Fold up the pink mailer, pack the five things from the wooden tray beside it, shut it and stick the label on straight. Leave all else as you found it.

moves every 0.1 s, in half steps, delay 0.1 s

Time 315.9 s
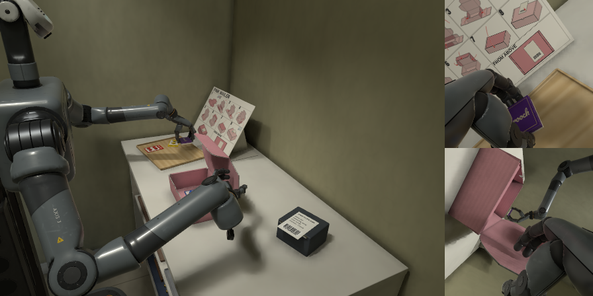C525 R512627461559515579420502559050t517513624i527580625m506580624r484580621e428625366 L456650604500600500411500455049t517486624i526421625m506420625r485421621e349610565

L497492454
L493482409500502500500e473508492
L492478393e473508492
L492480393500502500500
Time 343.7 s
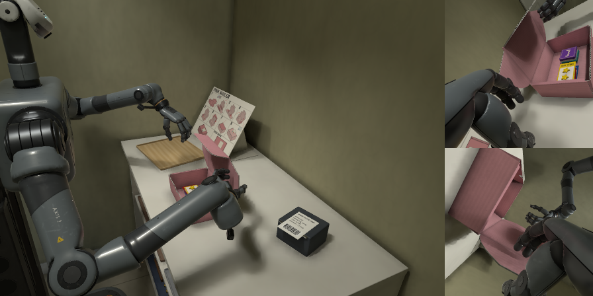C525 R512627462559515579420502559050t517513624i527580625m506580624r484580621e428624366 L455625551516599496413516546050t517486624i527420625m506420625r484420621e341604568

L505500498518520475500
L506500496519518473500
L510502493517518473500
L512504492517520473500
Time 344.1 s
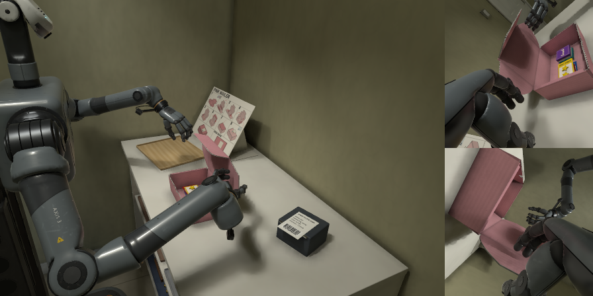C525 R512627461559515579420502559050t517513624i527580625m506580624r484580621e428624366 L457625551534594505425524561050t517486624i527420625m506420625r484420621e337606566

L515502491517520473500
L516502490516520474500
L517504488518520475500
L517504488519518473500
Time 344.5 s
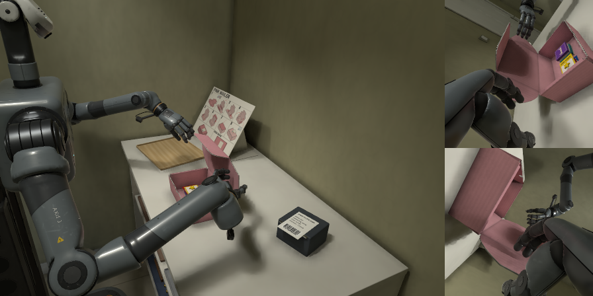C525 R512627461559515579420502559050t517513624i527580625m506580624r484580621e428624366 L461625549554584510441529576050t517486624i527420625m506420625r484420621e336609564

L517504488517518473500
L517504488516520474500
L518504490516520474500
L518504490517520473500
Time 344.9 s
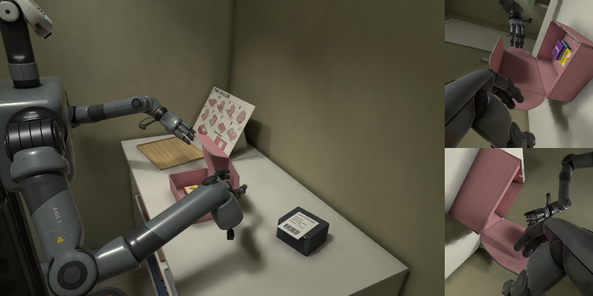C525 R512627461559515579420502559050t517513624i527580625m506580624r484580621e428624366 L466626546571570511459528587050t517486624i527420625m506420625r484420621e336612562

L518504489519520473500
L518504489519518473500
L518504490517518473500
L519504491516520474500
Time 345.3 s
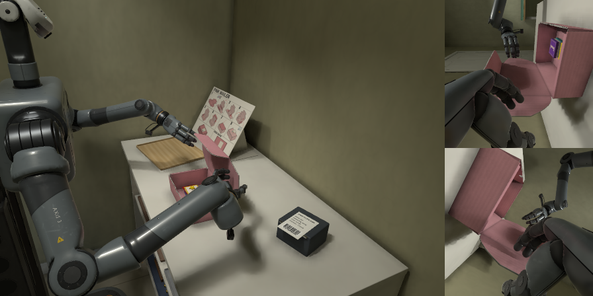C525 R512627461559515579420502559050t517513624i527580625m506580624r484580621e428624366 L470626544585552507478522595050t517486624i527420625m506420625r484420621e339616559

L519504491518520475500
L519506491519520473500
L520506489519520473500
L520504489517520473500
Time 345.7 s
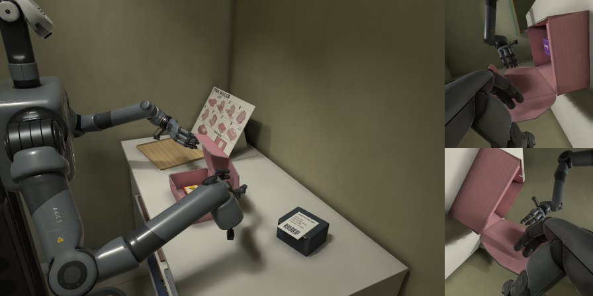C525 R512627461559515579420502559050t517513624i527580625m506580624r484580621e428624366 L475626541594534499497511599050t517486624i527420625m506420625r484420621e344621556

L519504491516520474500
L519504493517518477500
L513502495511510485500
hold
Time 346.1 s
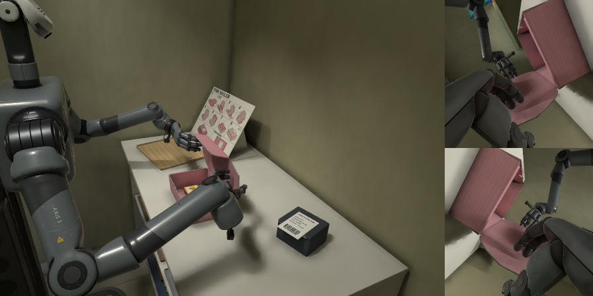C525 R512627461559515579420502559050t517513624i527580625m506580624r484580621e428624366 L479627539598516489512498599050t517486624i527420625m506420625r484420621e350624553

hold
L497498501500500500500
hold
L500500500
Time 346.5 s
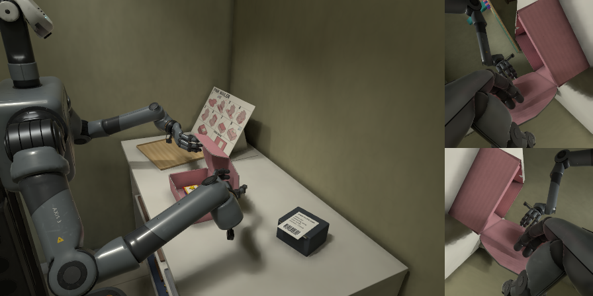C525 R512627461559515579420502559050t517513624i527580625m506580624r484580621e428624366 L479626539598516488512498599050t517486624i527420625m506420625r484420621e350624553

Le496478524
L500500500e491456544
Le491448549
L499502502e495448544
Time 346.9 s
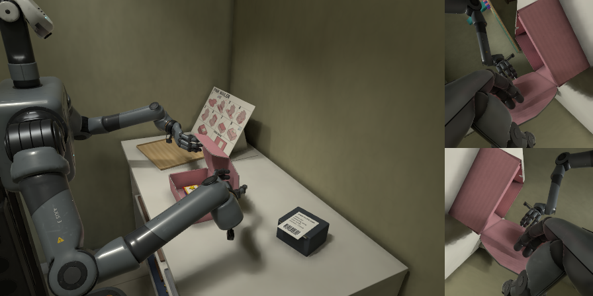C525 R512627461559515579420502559050t517513624i527580625m506580624r484580621e428624366 L480626539598516488512498599050t517486624i527420625m506420625r484420621e348617560

Le500448539
Le501448536
Re503496493 L499500502e504454530
Re511480476 Le502472519
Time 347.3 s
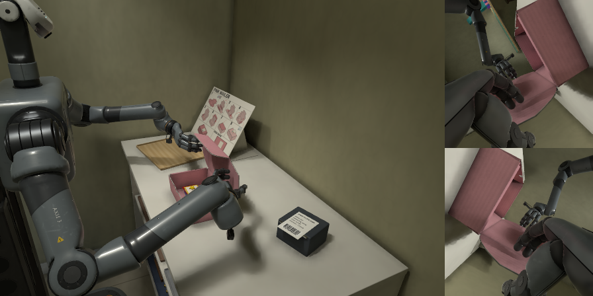C525 R512627461559515579420502559050t517513624i527580625m506580624r484580621e428624365 L480627539598515488512498599050t517486624i527420625m506420625r484420621e348606568

R500498500e518462464
Re521452463 L498500499
Re522452466
Re523452469
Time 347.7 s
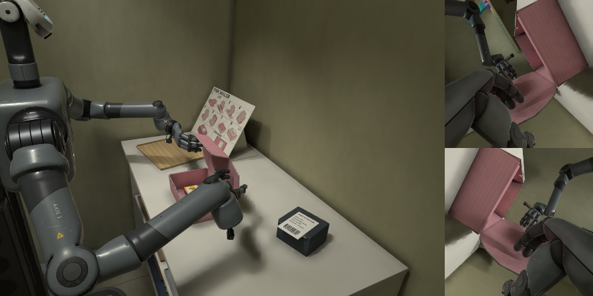C525 R512627462559515579420502560050t517513624i527580625m506580624r484580621e433615358 L479626539598515488512498599050t517486624i527420625m506420625r484420621e348605569

R499500506e521462479 L504500495
R496496524e515488500 L516498479e513510495
R493496541501500498500e513504515 L524498461e523512493
R488498550 L527498455
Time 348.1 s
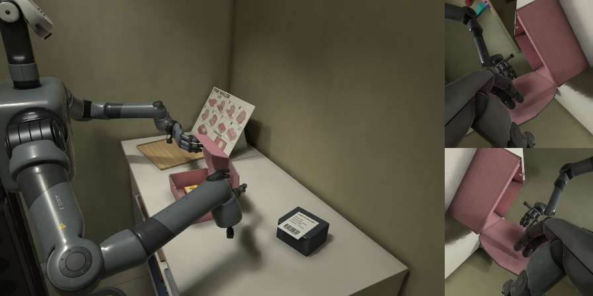C525 R511627465559515579420502560050t517513624i527580625m506580624r484580621e437611357 L482627536598515488512498599050t517486624i527420625m506420625r484420621e351606568

R486498544500504500500 L521500459500494500500
R487500525500516500500 L507502475500482500500
R485500509500528500500t500501500 L497500483500472500500t500499500e487458523
R485500504503532499500t500506500i500498500m500499500r501494500 L492498483499468497500t500494500i500502500m500501500r501506500e500422538
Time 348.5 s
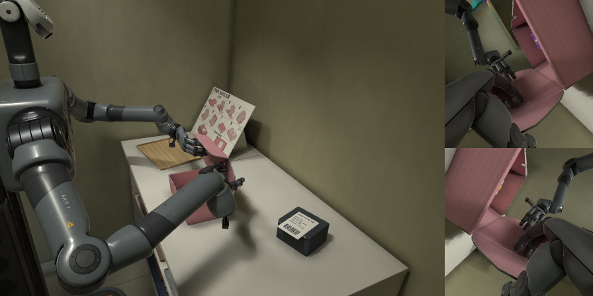C525 R510627472566515574425502566054t517509624i527580625m506580624r484580621e436609355 L486627530599516497503498600054t516490623i527420625m506420625r484420621e352603570

R488498508503532497500t500511500i500495500m500498500e506450468 L494498484498470495500t501488500i500505500m500503500e526390545
R488498512506528496500t501517499i499492499m500496500e535416472 L497502492499470493500t501482499i499508499m500504499e543388535
R490498513509526495500t500504500i500502500m500501500r500504500e563384487 L496502498500470491500
R497500507508528493500e567390506 L500506500503468493500t500501500i500496500m500498500r500495500
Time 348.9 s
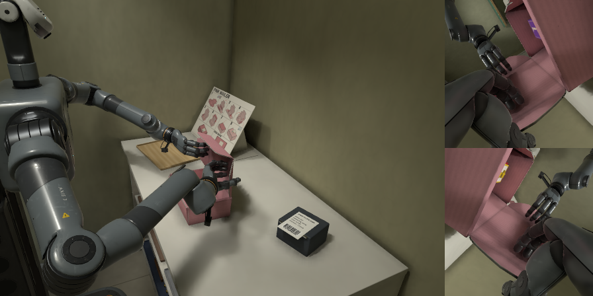C525 R507626473581511558442500581042t517517623i526574624m506578624r485575621e443593350 L485626528597511520480499598041t517482623i526426624m506423624r485425621e359583577

R501500503506532492500t499495500 L502506496503466493500t500508501
R501500507506532492500t500497500 L501504492503466493500t500510501
R499502511504532491500t500499500 L505504489504466491500t500506500
R499504517504530491500 L510506487504468491500m500498501
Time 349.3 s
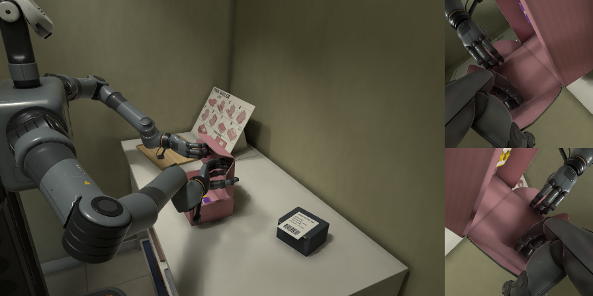C525 R508626474592503538462499593052t517512623i527580625m506580624r484580621e451586355 L485627527590504543457500590052t517489624i526421624m506421624r484420621e367584576

R499504522505530489500 L513506486504468491500t501499500
R501502527504530491500t500503500 L516506483505466494500t501497500
R502502534502530495500e528536554 L520506476504466495500t501495500i500499500e563540467
R490502537501522498500t500504500e533520557 L517506464501474498500t501495500e568524467
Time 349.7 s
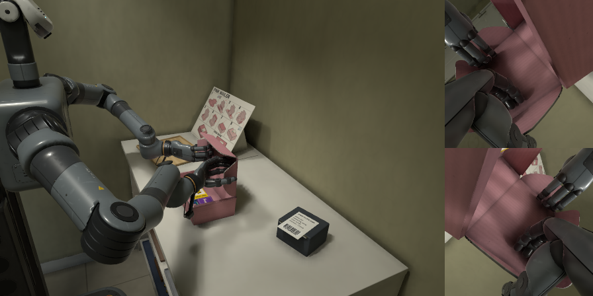C525 R508627478599496516484498599053t517511623i527580625m506580624r484580621e456594364 L488627525577497563437501577055t517492623i527421624m506419625r484420621e378593571

R476500538500512500500e529510548 L511502457500486500500t501494500m500501499e553518471
R492498514499500502500e522478519 L501500487499498502500t501494500e514500493
R519496482499488502500t501504500e511448485 L497498531498510504500t501494500m500501500
R530496468498478504500t501504500 L494498548498520504500t500495500
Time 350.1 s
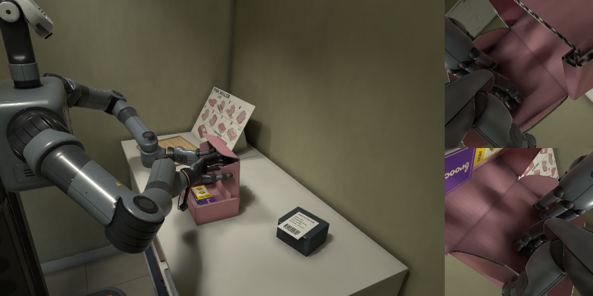C525 R507627482599496511489499599052t517512623i527580625m506580624r484580621e460590368 L490628521573497569431501573050t517487623i527420624m506420624r484420621e381592570

R521498468499472506500t500503501 L490496542497528503500
R494500464498474505500 L470498522496526505500
R463502457498480505500 L444500503498520505500t500501500
R439502450498486504500t500501500 L424500488498514504500t500502500
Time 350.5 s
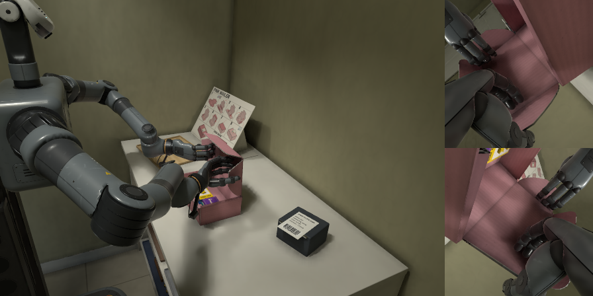C525 R509627474596500529471499596049t517515624i527580625m506580624r484580621e455580357 L485628527584501554446500584047t517484623i527420624m506420625r484420621e369583576

R428502450499490502500t500499499 L417500480499510502500t500503500
R451502469499494502500t500498499 L441500484
R483502490
hold
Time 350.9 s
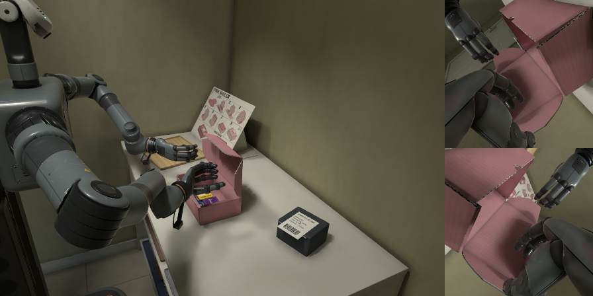C525 R496627466593502535465499593049t517514624i527580625m506580624r484580621e449575351 L471627524587503549451500587049t517486623i527420624m506420625r484420621e361581577

L504502502
L500500500500500500500
hold
R498498499
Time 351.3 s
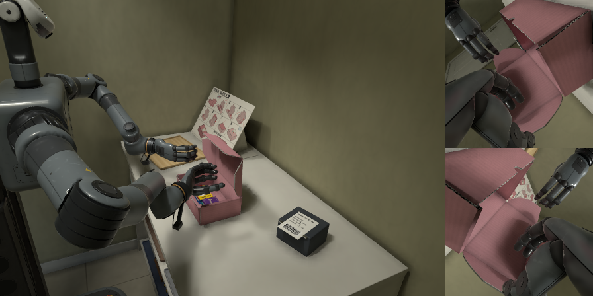C525 R497627466594503535465499594050t517514623i527580625m506580624r484580621e449575351 L471628524587503549451500587049t517486623i527420624m506420625r484420621e361581577

R499498497
R499498497
hold
hold
